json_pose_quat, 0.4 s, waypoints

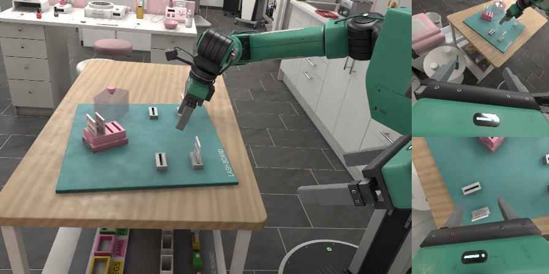R 634 -307 146, 29 -16 -94, -46 -89 1, 78. L 657 200 313, 20 -78 -59, -96 -28 5, 110. Camera 1009 443 573, -45 -74 -50, -88 47 10
{"right": {"position": [0.634, -0.307, 0.146], "rotation": [0.043, 0.958, -0.231, 0.163], "gripper": 0.078}, "left": {"position": [0.657, 0.200, 0.313], "rotation": [0.288, 0.720, -0.527, 0.348], "gripper": 0.110}}

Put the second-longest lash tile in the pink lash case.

{"right": {"position": [0.594, -0.274, 0.115], "rotation": [0.030, 0.974, -0.143, 0.176]}, "left": {"rotation": [0.287, 0.721, -0.526, 0.348]}}
